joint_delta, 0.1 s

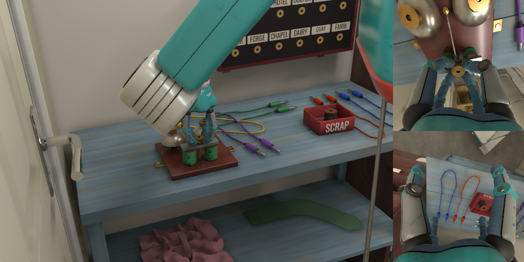R joints 58 -2 -43 57 40 -97 -37, 483 14 981, 0 0 -100, 0 100 0, 126, tips 0 -73 123, 72 0 123, 0 72 123, -72 0 123. L joints -16 40 8 107 42 -92 154, 251 504 879, -1 0 -100, 90 -44 0, 21, tips 0 16 123, 17 0 123, 0 -18 123, -17 0 124. Torso joints 618. Base. Camera -566 302 1324, 86 22 -45, 22 -97 -5

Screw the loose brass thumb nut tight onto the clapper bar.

L499510493499507507469483t500489493i484500490m500518490r519500489 B500500500
